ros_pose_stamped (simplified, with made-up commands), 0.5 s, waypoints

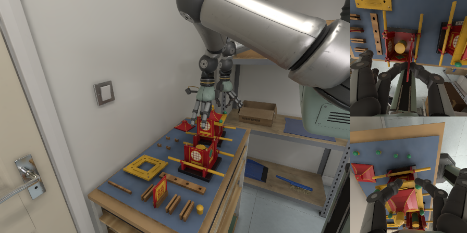R 472 -345 192, 1 0 -100, -100 0 -1, 26, tips 0 -23 145, 23 102 129, 0 21 147, -23 103 129. L 454 -18 235, 1 7 -100, -1 -100 -7, 0, tips 0 9 144, 23 -82 144, 0 -6 146, -23 -78 145. Base. Camera 188 670 556, 48 -79 -39, -86 -51 -5
right_pose: {position: {x: 0.4715, y: -0.3452, z: 0.1922}, orientation: {x: -0.707, y: 0.707, z: -0.001, w: 0.003}}
right_gripper: {position: 0.0260}
right_thumb: {thumb_x: 0.0000, thumb_y: -0.0226, thumb_z: 0.1451}
right_index: {index_x: 0.0230, index_y: 0.1023, index_z: 0.1294}
right_middle: {middle_x: 0.0000, middle_y: 0.0211, middle_z: 0.1466}
right_ring: {ring_x: -0.0230, ring_y: 0.1026, ring_z: 0.1290}
left_pose: {position: {x: 0.4545, y: -0.0183, z: 0.2348}, orientation: {x: -0.999, y: 0.004, z: -0.003, w: 0.036}}
left_gripper: {position: 0.0000}
left_thumb: {thumb_x: 0.0000, thumb_y: 0.0092, thumb_z: 0.1439}
left_index: {index_x: 0.0230, index_y: -0.0815, index_z: 0.1439}
left_middle: {middle_x: 0.0000, middle_y: -0.0059, middle_z: 0.1463}
left_ring: {ring_x: -0.0230, ring_y: -0.0778, ring_z: 0.1453}
base: {forward: 0.0000, left: 0.0000, turn_left: 0.000}

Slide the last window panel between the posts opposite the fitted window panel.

right_pose: {position: {x: 0.4717, y: -0.3447, z: 0.1923}, orientation: {x: -0.707, y: 0.707, z: -0.002, w: 0.003}}
right_gripper: {position: 0.0267}
right_thumb: {thumb_x: 0.0000, thumb_y: -0.0225, thumb_z: 0.1452}
right_index: {index_x: 0.0230, index_y: 0.1024, index_z: 0.1297}
right_middle: {middle_x: 0.0000, middle_y: 0.0209, middle_z: 0.1466}
right_ring: {ring_x: -0.0230, ring_y: 0.1022, ring_z: 0.1296}
left_pose: {position: {x: 0.4555, y: -0.0200, z: 0.2248}, orientation: {x: -0.999, y: 0.008, z: -0.003, w: 0.049}}
left_thumb: {thumb_x: 0.0000, thumb_y: -0.0092, thumb_z: 0.1343}
left_index: {index_x: 0.0230, index_y: -0.0812, index_z: 0.1441}
left_middle: {middle_x: 0.0000, middle_y: 0.0237, middle_z: 0.1273}
left_ring: {ring_x: -0.0230, ring_y: -0.0774, ring_z: 0.1454}
base: {forward: -0.0002, left: 0.0001, turn_left: 0.000}
